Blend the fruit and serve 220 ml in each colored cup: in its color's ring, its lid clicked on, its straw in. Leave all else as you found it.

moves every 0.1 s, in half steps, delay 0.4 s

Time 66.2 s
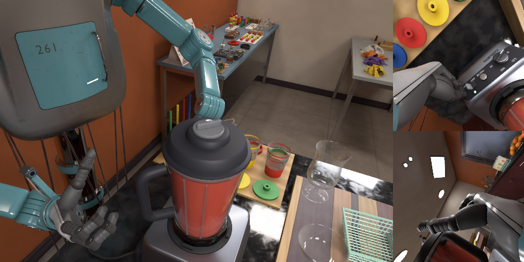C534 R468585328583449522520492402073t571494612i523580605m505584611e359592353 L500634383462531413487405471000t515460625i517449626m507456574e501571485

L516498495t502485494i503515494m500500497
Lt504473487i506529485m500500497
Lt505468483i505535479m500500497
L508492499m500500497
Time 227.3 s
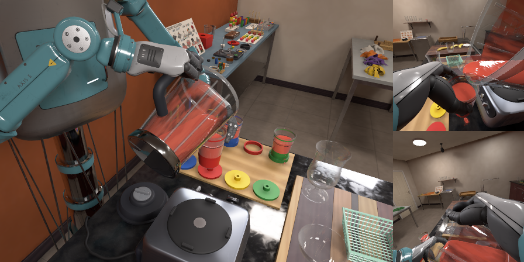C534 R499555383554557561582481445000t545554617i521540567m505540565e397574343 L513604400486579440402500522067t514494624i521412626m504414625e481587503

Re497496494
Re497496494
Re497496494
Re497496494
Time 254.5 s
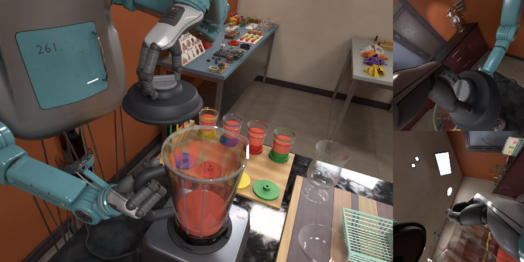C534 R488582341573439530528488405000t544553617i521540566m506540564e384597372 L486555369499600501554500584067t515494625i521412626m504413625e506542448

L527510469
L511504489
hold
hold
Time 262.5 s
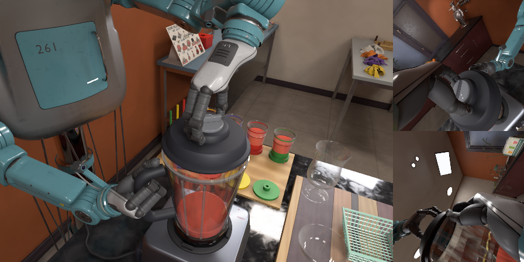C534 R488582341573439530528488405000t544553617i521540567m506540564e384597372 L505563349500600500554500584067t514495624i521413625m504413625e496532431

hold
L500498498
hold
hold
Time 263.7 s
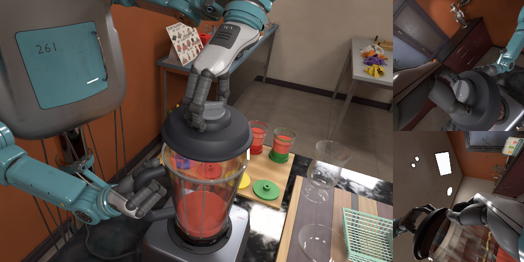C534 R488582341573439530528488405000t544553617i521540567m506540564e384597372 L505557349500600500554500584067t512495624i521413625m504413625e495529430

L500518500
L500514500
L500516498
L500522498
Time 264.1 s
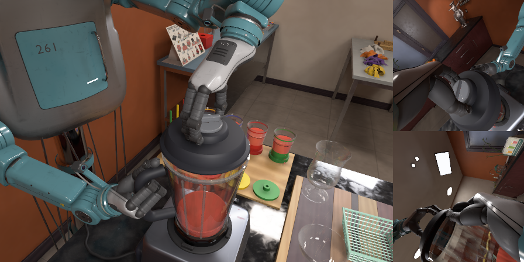C534 R488582341573439530528488405000t544553617i521540567m506540564e384597372 L504564348500600500554500584067t512495624i521413625m504413625e495533430

L500526498t502482500m501506500
L500530498t506481500
hold
L500530500
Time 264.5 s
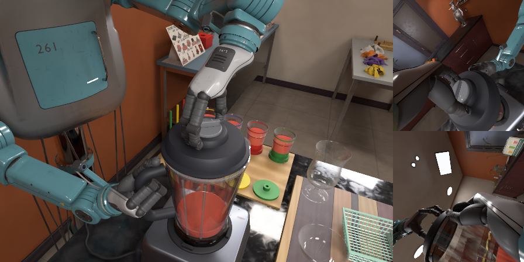C534 R488582341573439530528487405000t544553617i521540567m506540564e384597372 L504565348501600500553500585067t510495624i522413625m504413625e495533430

hold
hold
L500518500
L500506500
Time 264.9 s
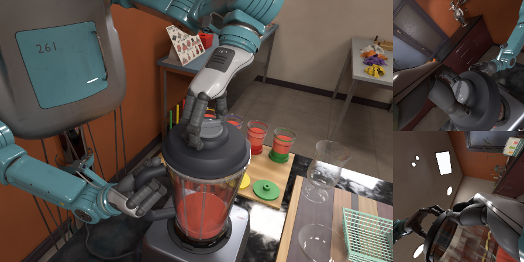C534 R488582341574440530528487405000t544553617i521540567m506540564e384596372 L504565348501600499554500584067t510496624i522414625m504414625e495534431

L500500500
L500496500
L500492500
L500490500t501482499
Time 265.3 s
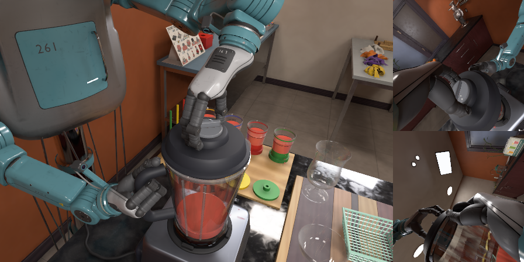C534 R488582341574440530528487405000t544553617i521540567m506540564e384597372 L504565348501600499554500584067t511496624i522414625m504414625e495533430

L500492500
L500494500
hold
hold
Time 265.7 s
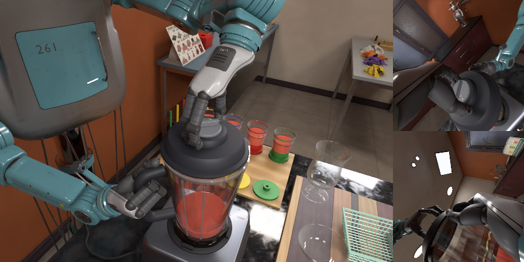C534 R488582341573439530529487405000t544553617i521540567m506540564e384597372 L504564348500600500554500584067t514495625i522413626m504414625e495533430

hold
L500476500t499482499
L500456500
L498464500
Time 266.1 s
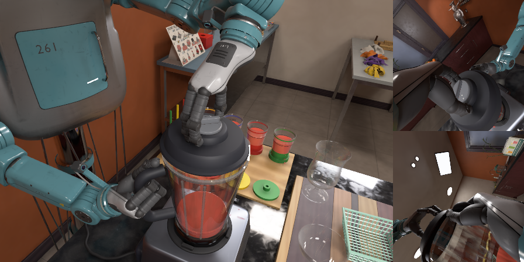C534 R488582341573439530528488405000t544553617i521540567m506540564e384597372 L504563348500600500554500584067t513495624i522413626m504413625e495532430

hold
hold
hold
hold
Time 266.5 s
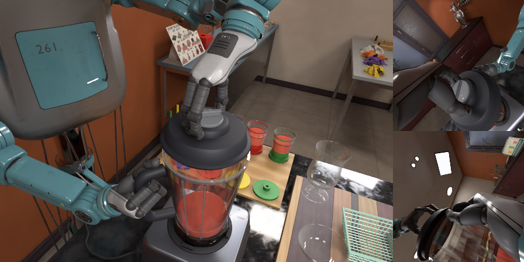C534 R488582341573439530528488405000t544553617i521540567m506540564e384597372 L505558348500600500554500584067t511495624i522413626m504413625e495529429

L502514500
L504528500
L504532500
L502528500
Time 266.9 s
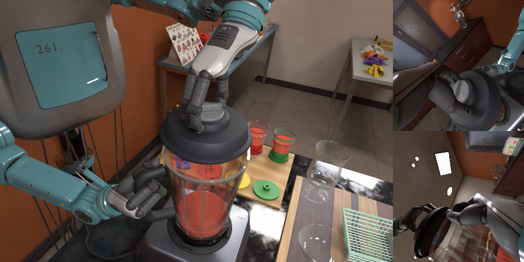C534 R488582341573439530528488405000t544553617i521540567m506540564e384597372 L504557348500600500554500584067t511495624i522413626m504413625e494528429

L500522500
L500518500
L500514498
L500516498
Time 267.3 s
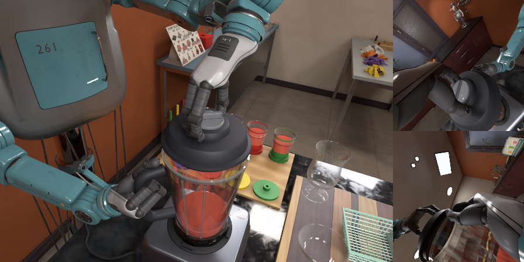C534 R488582341573439530528488405000t544553617i521540567m506540564e384597372 L505562348500600500554500584067t511495624i522413626m504413625e495532430

L500522498
L500526498
L500528498
L502530500t506480500m500505500
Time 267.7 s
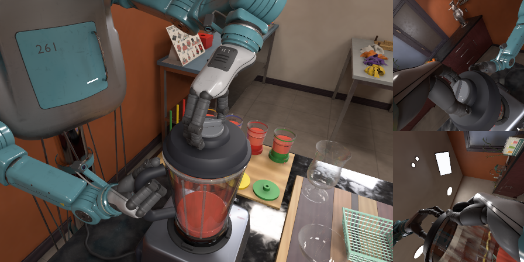C534 R488582341573439530528488405000t544553617i521540567m506540564e384597372 L505565348500600500554500584067t511495624i522413626m504413625e495533430

L502530500
hold
hold
L500516498
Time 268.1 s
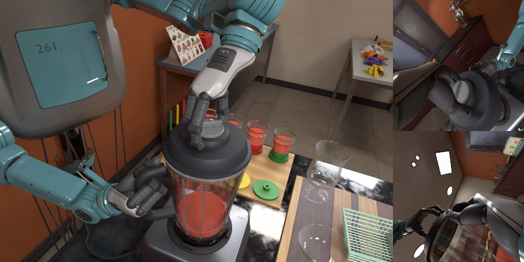C534 R488582341574440530529487405000t544553617i521540567m506540564e384596372 L505565348501600499554501584067t509496624i522414625m504414625e495534430

L500506500
L500498498
L500494498
L500492498
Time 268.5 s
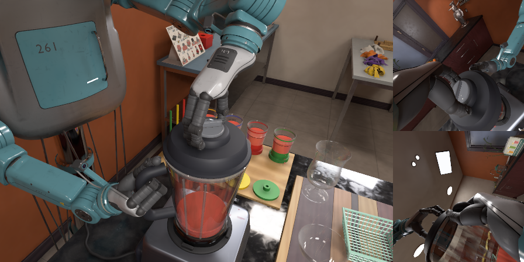C534 R488582341574440530529487405000t544553617i521540567m506540564e384597372 L505565348501600499554500584067t512496624i522414625m504414625e495533430

L500492500t501482499m500506499
L500492500
L500494500
hold
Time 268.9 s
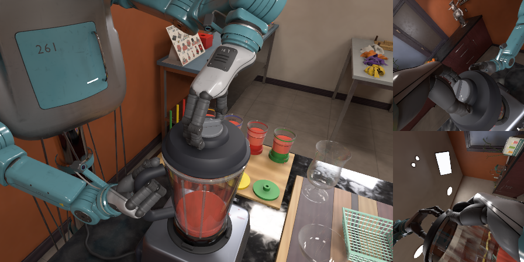C534 R488582341573439530528488405000t544553617i521540566m506540564e384597372 L505564348500600500554499584067t514495624i522413626m504414625e495533430

Lt499482499
hold
hold
L500476498
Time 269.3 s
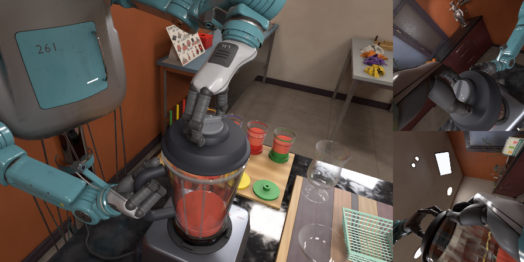C534 R488582341573439530528488405000t544553617i521540566m506540564e384597372 L505563348500600500554500584067t514495624i522413626m504414625e495532430

L500454498
L498464498
L498488500
Le505494506
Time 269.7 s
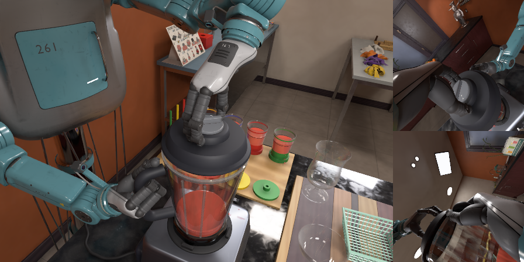C534 R488582341573439530528488405000t544553617i521540566m506540564e384597372 L505563348500600500554500584067t512495624i522413626m504413625e495532430

hold
hold
hold
L498516500
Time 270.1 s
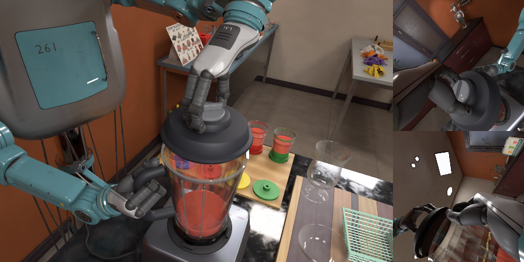C534 R488582341573439530528488405000t544553617i521540566m506540564e384597372 L505557348500600500554500584067t512495624i522413626m504413625e494528429

L496532502
L496534502
L498528500
L500520500
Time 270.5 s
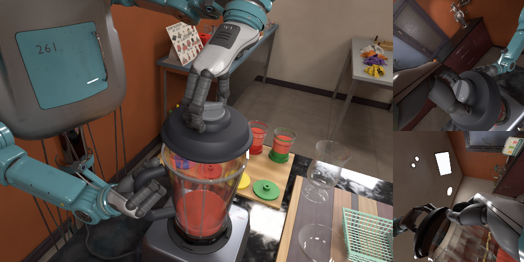C534 R488582341573439530528488405000t544553617i521540566m506540564e384597372 L505557348500600500554500584067t512495624i522413626m504413625e495528430

L500518500
L500514498
L500516498
L500522498
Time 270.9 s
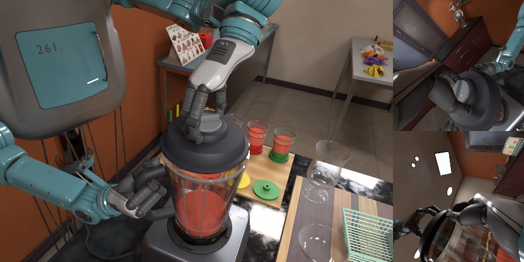C534 R488582341573439530528488405000t544553617i521540566m506540564e384597372 L504563349500600500554500584067t512495624i522413626m504413625e496532431

L502528498
L502530496t504480500m500505500
L502530496
L502530496
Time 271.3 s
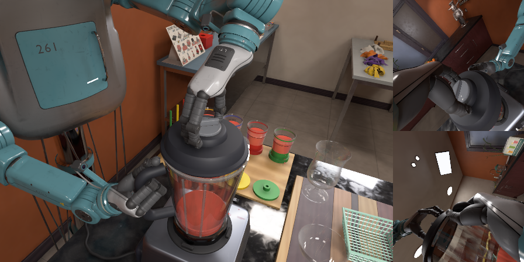C534 R488582341573439530529487405000t544553617i521540566m506540564e384597372 L504565349501600500554500584067t512495624i522414625m504414625e496534431

hold
hold
L502518496
L504506496
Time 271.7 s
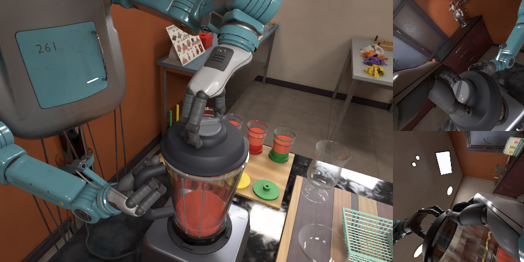C534 R488582342574440530529487405000t544553618i521540566m506540564e384597372 L504565349501600499554500584067t512497624i522415625m504415625e496534432

L502500496
L502496498
L502494500
L502492498t501482499
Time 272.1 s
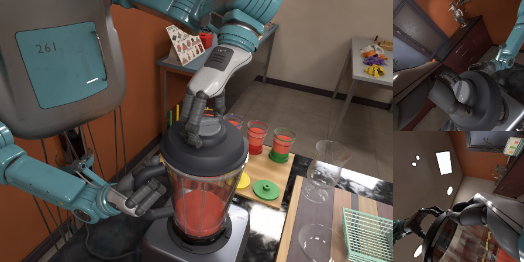C534 R488582341574440531529487405000t544553618i521540566m506540564e384597372 L504565349501600499554500584067t512497624i522415625m504415625e496534431

L500492498
L500494498
hold
hold
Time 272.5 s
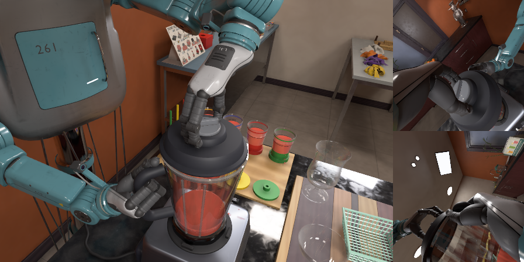C534 R488582341573439530529487405000t544553617i521540566m506540564e384597372 L504564349500600500554499584067t514495625i522413626m504414625e496533431

hold
Lt499482499
hold
hold
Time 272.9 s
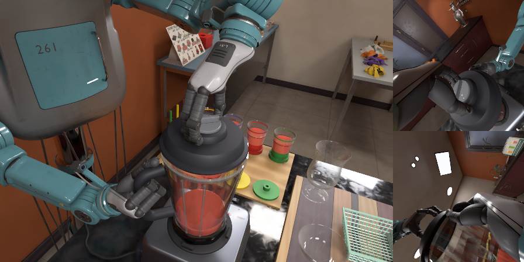C534 R488582341573439530529488405000t544553617i521540566m506540564e384597372 L504563349500600500554500584067t514495625i522413626m504414625e496532431

L500476498
L500454498
L500464500
L500488500
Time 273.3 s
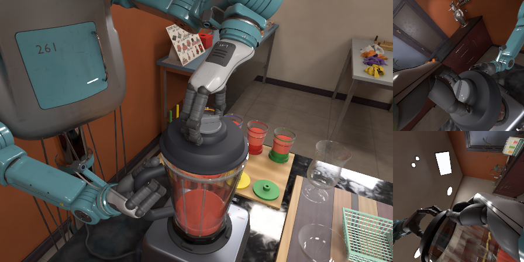C534 R488582341573439530529488405000t544553617i521540566m506540564e384597372 L504563349500600500554500584067t513495624i522413626m504414625e496532431

hold
hold
L500500498
hold
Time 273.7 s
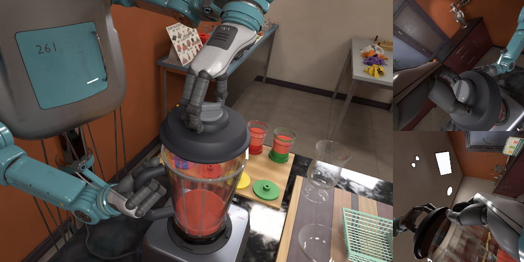C534 R488582341573439530529488405000t544553617i521540566m506540564e384597372 L504557349500600500554500584067t512495624i522413626m504414625e495529430

hold
hold
hold
hold
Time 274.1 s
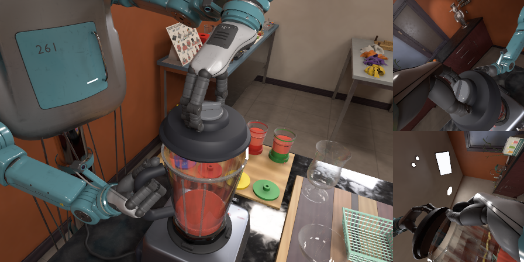C534 R488582341573439530529487405000t544553617i521540566m506540564e384597372 L504557349500600500554500584067t512495624i522413626m504414625e495529430

L502500498
hold
hold
hold
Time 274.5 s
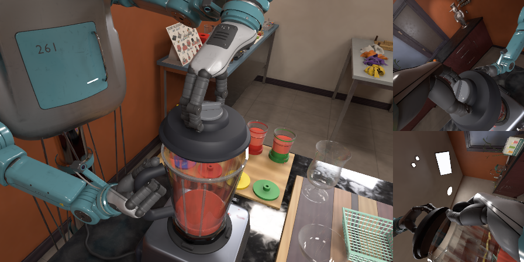C534 R488582341573439530529487405000t544553617i521540566m506540564e384597372 L504557349500600500554500584067t512495624i522413626m504414625e495529430

L502516498
L504530496
L504532498
L502526498
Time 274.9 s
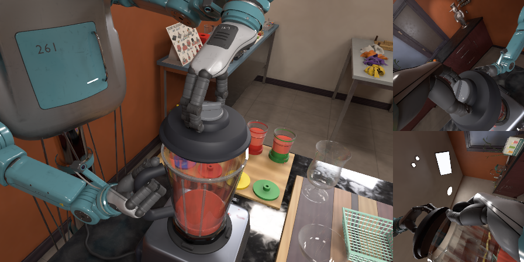C534 R488582341573439530529487405000t544553617i521540566m506540564e384597372 L504557349500600500554500584067t512495624i522413626m504414625e495528430

L500522500
L500518498
L502516498
L500516498
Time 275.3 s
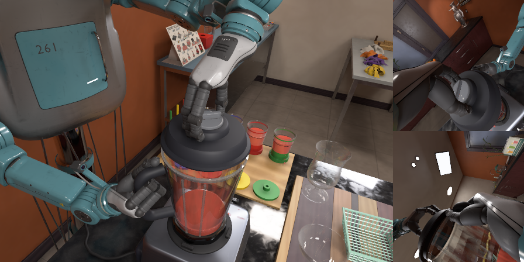C534 R488582341573439530529487405000t544553617i521540566m506540564e384597372 L505562348500600500554500584067t512495624i522413626m504414625e495532430

L500522498
L502528496
L504530496
Lt504480500i499509500
